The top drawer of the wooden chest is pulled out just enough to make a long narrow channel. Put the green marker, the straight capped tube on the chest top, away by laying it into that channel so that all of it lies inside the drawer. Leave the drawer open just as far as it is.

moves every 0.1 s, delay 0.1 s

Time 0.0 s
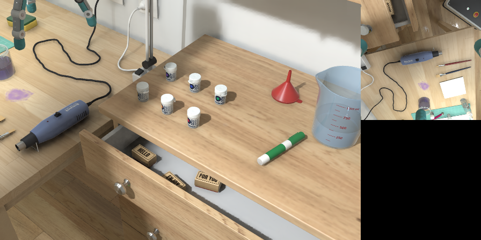C541 R441598434500600500401500488142t500418647i571541647m429541647e428536413

hold
R506500496t500504500i497498500m503498500
R516500491t500507500i494497500m506497500
R529500483500502500500t500510500i492495500m508495500
R540500476500506500500t500510500i491495500m509495500
R545500472500511500500t500508500i491495500m509495500
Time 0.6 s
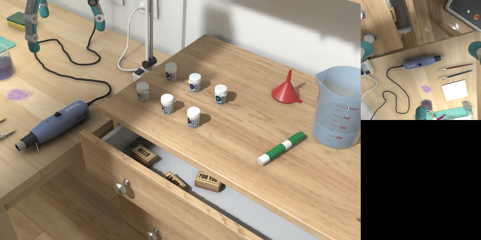C541 R452598428500600500400500491126t500429647i561535647m439535647e438536407

R547500472500515500500t500506500i491495500m509495500
R545500473500517499500t500505500i491495500m509495500
R542500475499518499500t500506500i491495500m509495500
R539500476499519500500t500507500i491495500m509495500
R538500478500519500500t500507500i497498500m503498500
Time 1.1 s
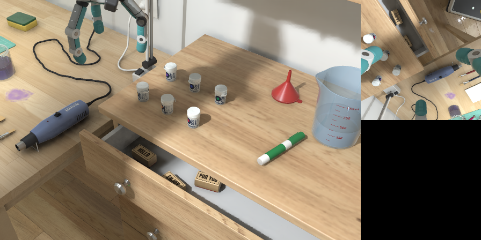C541 R475598414499600500403499522098t500440647i548528647m452528647e458536397

R537500478500518499500t500508500i497498500m503498500
R536500478499518499500t500504500i500500499m500500499
R536500478499518500500t500505500i487493499m513493499
R538500478500519500500t500498500i499499500m501499500
R540500477500519499500t500500499i501500500m499500500
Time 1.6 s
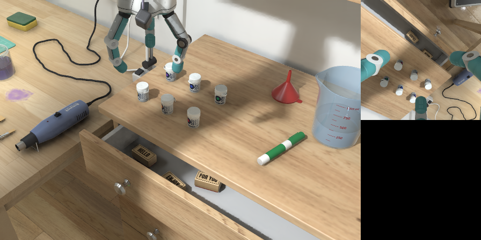C541 R495598403499600500416499554081t500447647i540523646m460523646e475536388

R541500475500518499500t500502500i499499500m501499500
R541500475499517500500i502501500m498501500
R540500476499515500500m499501500
R534500481500511500500t500501500
R525500485500507500500i501501500
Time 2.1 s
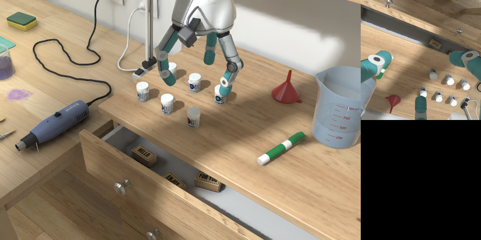C541 R516598391500600500434500575085t500449647i544525647m457525647e495536379

R515500491
R506500496500501499500
hold
hold
hold
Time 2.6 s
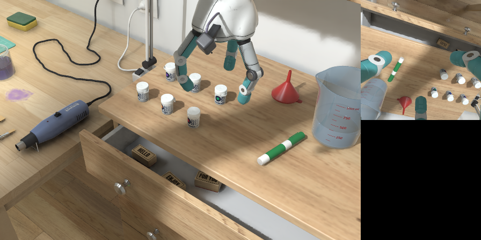C541 R520598388500600500437500577085t500449647i544525647m457525647e498536376

R500501501
R500505500e500505501
R500511500e500511501
R500516500e500516501
R500521500e500519501
R500525500e500522501
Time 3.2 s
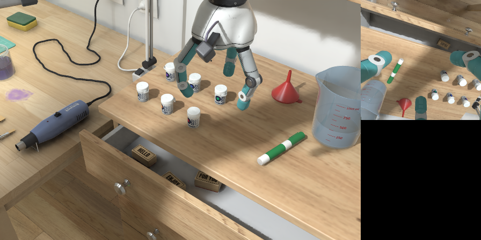C541 R520602388500600500437500577085t500449647i544525647m457525647e498540377

R500530500e500523501
R500529500e500523501
R499530500e500523501
R499529500e500522501
R500529500e501522501
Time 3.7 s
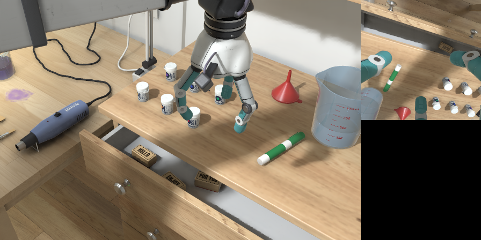C541 R520615388500600500437500577085t500449647i544525647m457525647e498555377

R500528500e501523501
R500530500e501523501
R500529500e501523501
R500529500e501523501
R500529500e501523501
